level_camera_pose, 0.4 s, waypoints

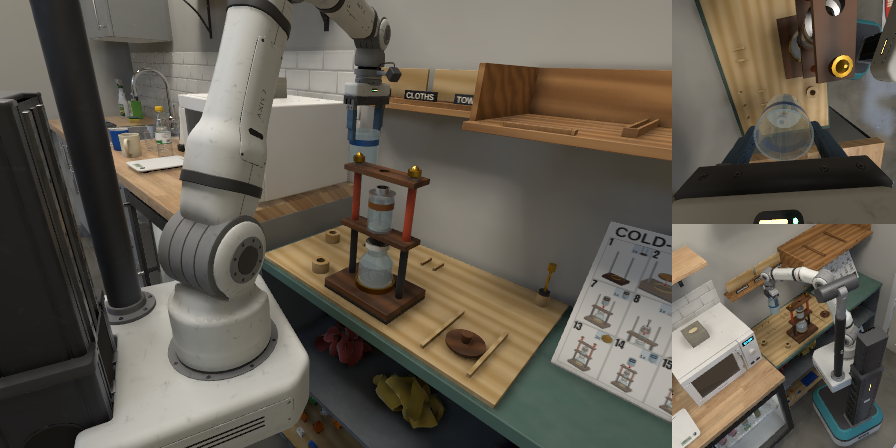R 77 148 916, -1 100 1, -78 0 -63, 75. Base. Camera 520, 1 40 92, 100 -4 0
R519537479499600501422500437075 B500500500

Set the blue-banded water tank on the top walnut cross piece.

R527516449499600500424499435063
